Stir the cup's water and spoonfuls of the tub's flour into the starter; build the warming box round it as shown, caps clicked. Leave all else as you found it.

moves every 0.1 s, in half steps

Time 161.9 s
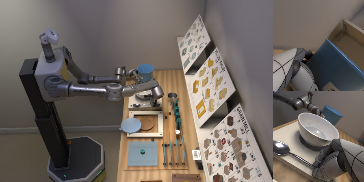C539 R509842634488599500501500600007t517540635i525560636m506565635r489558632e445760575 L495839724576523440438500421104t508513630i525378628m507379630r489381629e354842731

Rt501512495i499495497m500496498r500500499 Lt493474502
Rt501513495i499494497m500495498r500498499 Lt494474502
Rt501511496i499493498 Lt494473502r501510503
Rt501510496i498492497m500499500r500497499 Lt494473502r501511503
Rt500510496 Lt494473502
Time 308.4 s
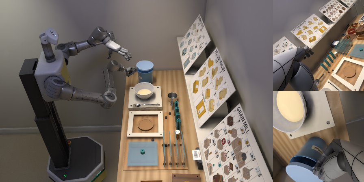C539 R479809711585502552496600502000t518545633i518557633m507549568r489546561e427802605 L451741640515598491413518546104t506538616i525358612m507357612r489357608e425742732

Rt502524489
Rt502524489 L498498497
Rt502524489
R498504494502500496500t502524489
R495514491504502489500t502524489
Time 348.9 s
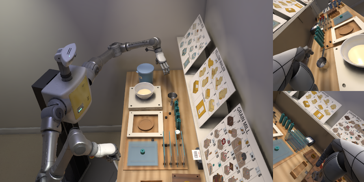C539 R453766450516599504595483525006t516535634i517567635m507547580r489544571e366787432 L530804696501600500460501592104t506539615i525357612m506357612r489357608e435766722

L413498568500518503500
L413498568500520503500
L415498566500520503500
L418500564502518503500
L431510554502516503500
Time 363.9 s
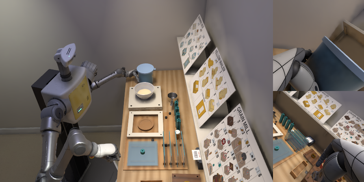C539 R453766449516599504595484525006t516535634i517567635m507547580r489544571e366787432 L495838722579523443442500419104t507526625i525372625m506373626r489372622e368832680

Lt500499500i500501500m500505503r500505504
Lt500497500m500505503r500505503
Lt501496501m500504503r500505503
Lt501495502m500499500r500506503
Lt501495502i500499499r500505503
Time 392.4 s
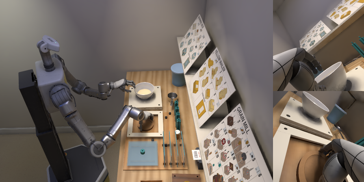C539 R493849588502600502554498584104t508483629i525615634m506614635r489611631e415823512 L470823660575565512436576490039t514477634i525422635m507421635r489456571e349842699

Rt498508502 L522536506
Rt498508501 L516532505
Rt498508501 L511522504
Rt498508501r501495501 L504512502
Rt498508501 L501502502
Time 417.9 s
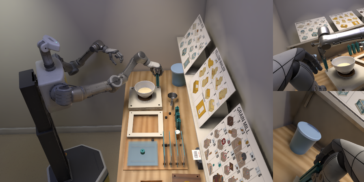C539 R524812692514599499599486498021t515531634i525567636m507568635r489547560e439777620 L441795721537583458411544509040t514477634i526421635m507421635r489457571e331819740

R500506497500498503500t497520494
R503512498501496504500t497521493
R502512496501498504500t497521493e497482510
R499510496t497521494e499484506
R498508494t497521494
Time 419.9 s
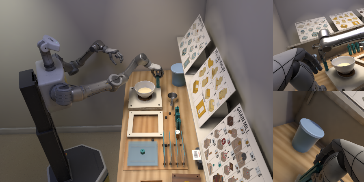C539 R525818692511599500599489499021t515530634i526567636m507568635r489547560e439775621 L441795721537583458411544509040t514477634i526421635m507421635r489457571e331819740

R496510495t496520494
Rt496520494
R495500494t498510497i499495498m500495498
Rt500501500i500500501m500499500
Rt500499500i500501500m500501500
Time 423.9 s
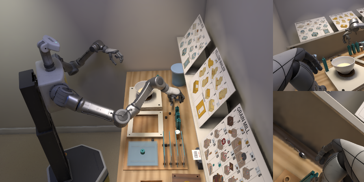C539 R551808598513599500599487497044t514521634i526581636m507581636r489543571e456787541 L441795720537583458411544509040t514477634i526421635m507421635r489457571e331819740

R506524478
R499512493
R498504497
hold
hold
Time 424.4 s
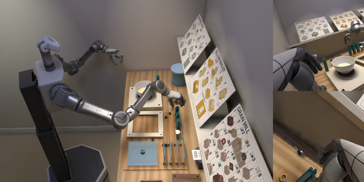C539 R552811595514599500599486497044t514521634i526581636m507581636r489543571e455789539 L441795721537583458411544509040t514477634i526421635m507421635r489457571e331819740

hold
hold
R498498501
R500498503
hold
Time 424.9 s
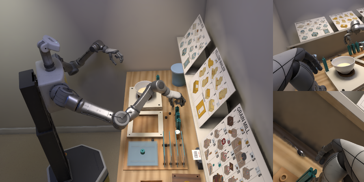C539 R553811595514599500599486497044t514521634i526581636m507581636r489543571e455789540 L441795720537583458411544509040t514477634i526421635m507421635r489457571e331819740

hold
R497498500
hold
R497502500
R499516498500502500500e500502503
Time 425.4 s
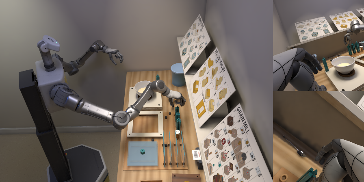C539 R552812595514599500599486497044t514521634i526581636m507581636r489543571e455789540 L441795720537583458411544509040t514477634i526421635m507421635r489457571e331819740

R498528497
R498532497
R497530500
R497526500
R497520500
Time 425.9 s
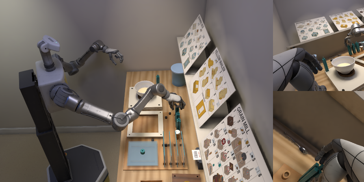C539 R552820595514599499599486496044t514521634i526581636m507581636r489543571e453792540 L441795720537583458411544509040t514477634i526421635m507421635r489457571e331819740

hold
hold
Rt500501500i500497500m500498500
R498498497t501504500i500494499m500495499
Rt501505500i500493499m500494499
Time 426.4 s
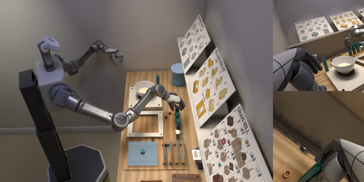C539 R552821595514599499599486496041t514522634i526578636m507579635r489543571e453793540 L441795721537583458411544509040t514477634i526421635m507421635r489457571e331819740

Ri500494500m500495500
Rt501504500i500496500m500496500
Rt501504500i500496500m500496500
Ri500495500m500495500
Rt501504500i500495500m500495500
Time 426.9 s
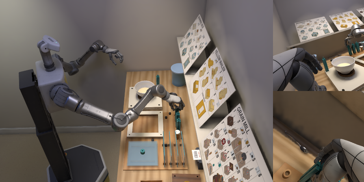C539 R552821595514599499599486496026t515528634i526571635m507571635r489543571e453793540 L441795721537583458411544509040t514477634i526421635m507421635r489457571e331819740

Rt501504500i500495500m500495500
Rt500499500i500499500m500495500
Rt500506499i499497499m500498499
Rt501515496i499493498m499495497r500500497
Rt502524493i498490497m499493496
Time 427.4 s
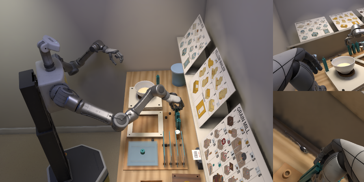C539 R552821595514599499599486496022t515529634i526567635m507568635r489543571e453793540 L441795721537583458411544509040t514477634i526421635m507421635r489457571e331819740

Rt502522493m499492496r500500497
Rt502521493i498488496m500490496r500500497
Rt502521494r500500497
Rt501520494r500500497
R499496498t501521494r500501497
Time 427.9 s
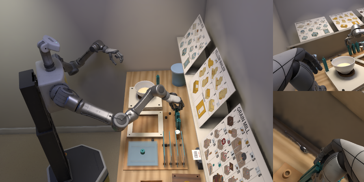C539 R552821595514599499599486496021t515531634i526567635m507568635r489543566e453793540 L441795720537583458411544509040t514477634i526421635m507421635r489457571e331819740

R499484498t501521494r500501497
R497466500t501521494r500501497
R492450503500496500500t501521494r500501497
R487442510500490500500t501521494
R474438525500482500500t501521494r500501499
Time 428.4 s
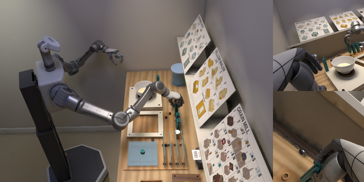C539 R551812596514599500599486500021t515530634i526567635m507567635r489545561e455789539 L441795720537583458411544509040t514477634i526421635m507421635r489457571e331819740

R460440544500472500500t501521494m499491497r500502499e507476492
R447446556500466500500t501521494e507478492
R439452565500464500500t501521494
R434458572501464502500t501521493
R432462573501466502500t501521493
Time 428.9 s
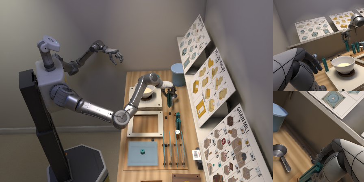C539 R538799613514599504595486529021t515530634i526567635m507567635r489547560e456785538 L441795720537583458411544509040t514477634i526421635m507421635r489457571e331819740

R432464573501466502500t501521493
R432466573501466502500t501521493
R432466576501468502500t501521493
R432466576501468502500t501521493
R431466574500466500500t501521493
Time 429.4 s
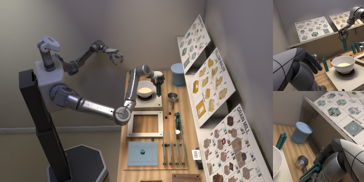C539 R520790633512599508581486556021t515531634i526567635m507567635r489547560e458783544 L441795721537583458411544509040t514477634i526421635m507421635r489457571e331819740

R431466574500466500500t501521493
R431470574501466502500t500521494i499489497
R429472575501466502500t500521494
R429478575501466502500t500521494e508482547
R431482577501466502500t500521493
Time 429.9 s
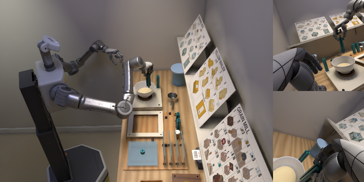C539 R503783652510599511562486577021t515530634i526567636m507567635r489547560e460779555 L441795721537583458411544509040t514477634i526421635m507421635r489457571e331819740

R432492576501466502500t500521493
R431502574501466502500t500521493
R432514573501468502500t500521493
R434528572500468500500t500521493
R438544566500468500500t500521493
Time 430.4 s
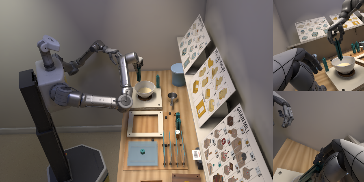C539 R483785676505599512532487594021t515530634i526567636m507567635r489547560e460779569 L441795721537583458411544509040t514477634i526421635m507421635r489457571e331819740

R444556559503470500500t500521494
R452568550503474500500t500521494
R459578542501476502500t500521494
R467576533501480502500t500521493
R474566522502484499500t500521493
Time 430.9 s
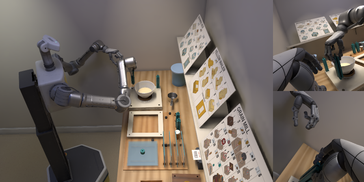C539 R471802689501599513510487599021t515530634i526567636m507567635r489547560e455788578 L441795721537583458411544509040t514477634i526421635m507421635r489457571e331818740

R483548514502490499500t500521493
R488532507503494500500t500521493
R494516502500496500500t500521493
R496504498500498500500t500521494
Rt500521494
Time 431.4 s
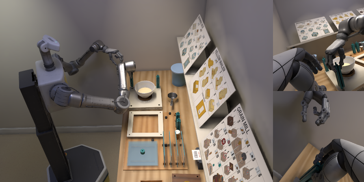C539 R468812693500599514502486599021t515530634i526567636m507567635r489547560e453792579 L441795721537583458411544509040t514477634i526421635m507421635r489457571e331818740

R499498496t500521494
Rt500521493
Rt500521493
Rt500521493
R499498496t500521493
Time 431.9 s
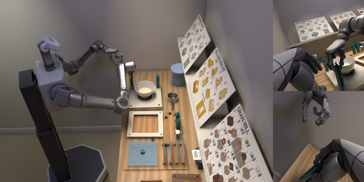C539 R468812693500599514502486599021t515530634i526567636m507567635r489547560e453792579 L441795721537583458411544509040t514477634i526421635m507421635r489457571e331819740

Rt500521494
Rt500521494
Rt500521494
Rt500521493
R499500496t500521493
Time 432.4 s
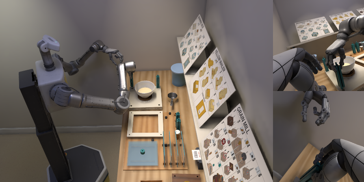C539 R468812693500599514502486599021t515530634i526567636m507567635r489547560e453792578 L441795721537583458411544509040t514477634i526421635m507421635r489457571e331819740

R498508497497498500500t500521493
R498514497494496499500t500521493
R499514498496498501500t500521494
R499510498t500521494
R498510497t500521494
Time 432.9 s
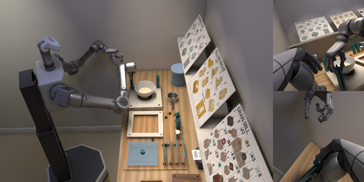C539 R468816693500599511500489599021t515530634i526567636m507567635r489547560e453792579 L441795721537583458411544509040t514477634i526421635m507421635r489457571e331819740

R498508497t500521493
Rt500521493
Rt500521493
Rt499521493i497489496
Rt499521494
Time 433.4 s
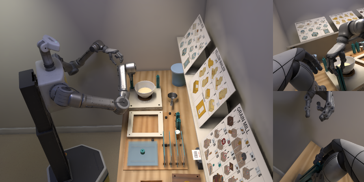C539 R468817693500599511501489599021t515530634i526567636m507567635r489547560e453793579 L441795721537583458411544509040t514477634i526421635m507421635r489457571e331819740

R499500496t499521494
R499506496t499521493
R499508498t499521493
R499508498t499521493
R498506497t499521493
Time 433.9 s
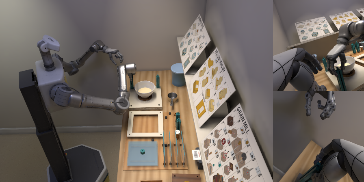C539 R468819693500599511500489599021t515530634i525567635m507567635r489547560e452794579 L441795721537583458411544509040t514477634i526421635m507421635r489457571e331819740

R498502497t499521493
Rt499513497i499493498m500495498
Rt500502500i500499500m500499500
Rt500499500i500501500m500501500
hold
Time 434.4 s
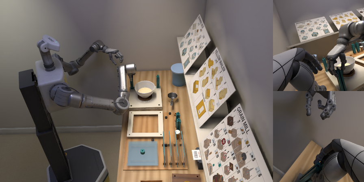C539 R468819693500599511500489599023t515529634i525568636m507568635r489547560e452794579 L441795721537583458411544509040t514477634i526421635m507421635r489457571e331819740

Rt500499500i500501500m500501500
Ri500501500m500501500
Rt499496500i500504500m500504500
Rt499493500i500509500m500509500r500498504
Rt499492500i500510500m500511500r500499505
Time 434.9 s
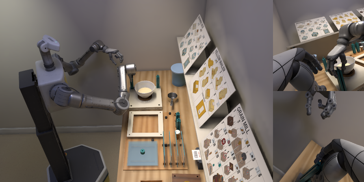C539 R468820693500599511500489599032t514525634i525573636m507573635r489547561e452794579 L441795721537583458411544509040t514477634i526421635m507421635r489457571e331819740

Rt499495500m500508500r500499506
Rt500499500r500499506
Rr500499505
Rr500498504
Rr500499503
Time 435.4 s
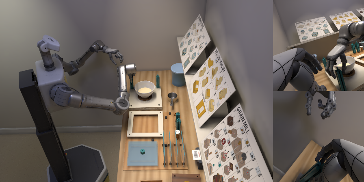C539 R468820693500599511501489599043t514521634i525580636m507581635r489544570e452794579 L441795721537583458411544509040t514477634i526421635m507421635r489457571e331819740

hold
hold
R498480497
R499460496
R501438494500502500500
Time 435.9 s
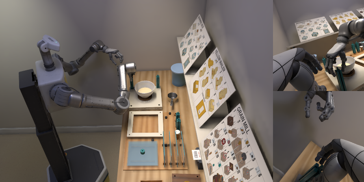C539 R468816693500599511500489599043t514521634i525580636m507581635r489544571e453793579 L441795721537583458411544509040t514477634i526421635m507421635r489457571e331819740

R505426491500506500500
R516430475500518500500
R530444454500530500500
R544462433502536499500
R557476420500536500500
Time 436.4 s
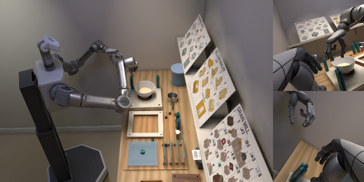C539 R473801686502599511517489598043t514521634i525580636m507581635r489544571e457787573 L441795721537583458411544509040t514477634i526421635m507421635r489457571e331819740

R561486415500534500500
R562492414499532498500
R564496412499530498500
R562498414500530500500
R562498414500530500500
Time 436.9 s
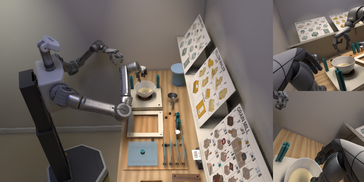C539 R492798661506599511549488586043t514521634i525580636m507581635r489544571e457789555 L441795721537583458411544509040t514477634i526421635m507421635r489457571e331819740

R564500412499530498500
R562500414499530498500
R562500414499530498500
R562500414500530500500
R562502414500530500500
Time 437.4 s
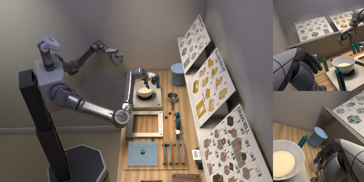C539 R509798637509599509571488569043t514521634i525580636m507581635r489544571e455789541 L441795721537583458411544509040t514477634i526421635m507421635r489457571e331819740

R561502412499530498500
R562502414499530498500
R562504414499530498500
R562504414499530498500e494492469
R561504415500530497500e496490472
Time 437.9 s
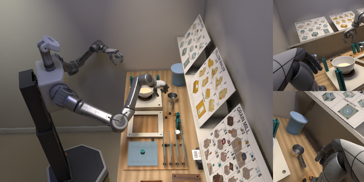C539 R527800613511599506588488546043t514521634i525580636m507581635r489544571e453788531 L441795721537583458411544509040t514477634i526421635m507421635r489457571e331819740

R562504414500530497500
R562508416500530500500
R562510416499532498500
R559518419500534497500
R553524425500534497500
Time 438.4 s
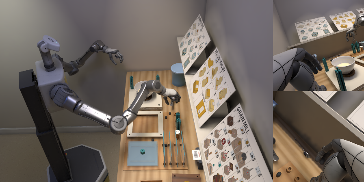C539 R544803590513599503597487518043t514521634i525580636m507581635r489544571e452787527 L441795720537583458411544509040t514477634i526421635m507421635r489457571e331819740

R541532442499532498500
R526534462499526498500
R514530479499518498500
R506520488499512498500
R501510494
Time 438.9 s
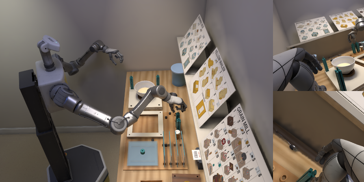C539 R552811580513599500599487497043t514521634i525580636m507581635r489544571e451789529 L441795720537583458411544509040t514477634i526421635m507421635r489457571e331819740

R499502498499502498500
hold
hold
hold
hold
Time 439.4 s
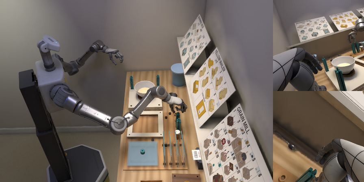C539 R552811579514599499599486496043t514521634i525580636m507581635r489544571e451790529 L441795720537583458411544509040t514477634i526421635m507421635r489457571e331819740

R497496502
hold
hold
hold
R497512500
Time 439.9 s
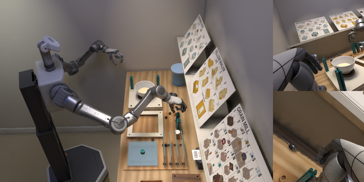C539 R552811580514599499599486496043t514521634i525580636m507581635r489544571e451790529 L441795720537583458411544509040t514477634i526421635m507421635r489457571e331819740

R497526500
R499534498
R499534498
R497528500
R497520500
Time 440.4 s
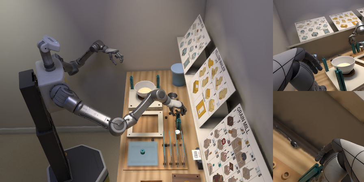C539 R552820580514599499599486496043t514521634i525580636m507581635r489544571e450794530 L441795720537583458411544509040t514477634i526421635m507421635r489457571e331819740

R496512498
hold
hold
Rt500502500i500497500m500498500
Rt501505500i500494500m500495500
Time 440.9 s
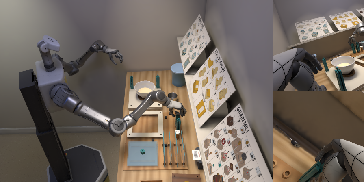C539 R552821580514599499599486496042t514521634i525580636m507581635r489544571e449795530 L441795720537583458411544509040t514477634i526421635m507421635r489457571e331819740

Rm500495500
Rt501505500i500494500m500495500
Rt501504500i500494500m500495500
Rt501504500i500494500m500495500
Rt501504500i500494500m500495500
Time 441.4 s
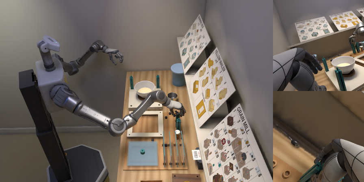C539 R552821580514599499599486496027t515528634i525570636m507572635r489544571e449795530 L441795720537583458411544509040t514477634i526421635m507421635r489457571e331819740

Rt501504500i500494500m500495500
Rt500499500i500499500m500495500
R499498498t500501500i500497499m500499500
Rt501510498i499494498m500497498r500500499
Rt502519495i499491497m500494497r500500497
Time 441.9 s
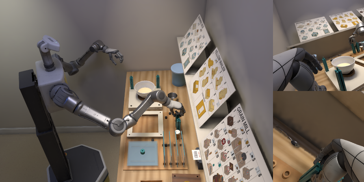C539 R552821580514599499599486496023t515528635i525567636m507568636r489544571e449794530 L441795720537583458411544509040t514477634i526421635m507421635r489457571e331819740

Rt503524492i498488496m500491496
Rt502523493r500500497
Rt502522493i498487496m499490496r500500497
Rt502522493r500500497
Rt502522493r500500497
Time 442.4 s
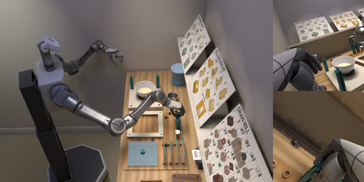C539 R552821580514599499599486496021t515531634i525567636m507568635r489544566e449794530 L441795720537583458411544509040t514477634i526421635m507421635r489457571e331819740

R497494500t502522493r500501497
R497482500t502522493r500501497e506488501
R497464500t502522493r500501497e510478500
R497448502t502522493r500501497
R492440509t502522493
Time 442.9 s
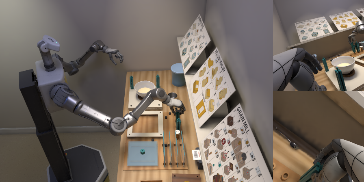C539 R552815580514599499599486496021t515530634i525567636m507568635r489545562e451791529 L441795720537583458411544509040t514477634i526421635m507421635r489457571e331819740

R477452538t502522493r500501499
R462470568t502522493
R454484584t502522493
R450494589t502522493
R450498589500498500500t502522493e508510549
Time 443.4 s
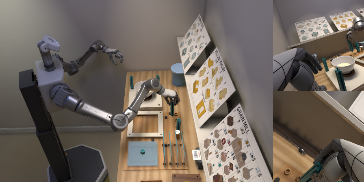C539 R544808595514599499599486496021t515530634i525567636m507568635r489546561e453792538 L441795720537583458411544509040t514477634i526421635m507421635r489457571e331819740

R450496589t502522493e509506551
R451498586t502522493e507508558
R451500586t502522493e505508562
R451498586t502522493
R453502582t502522493
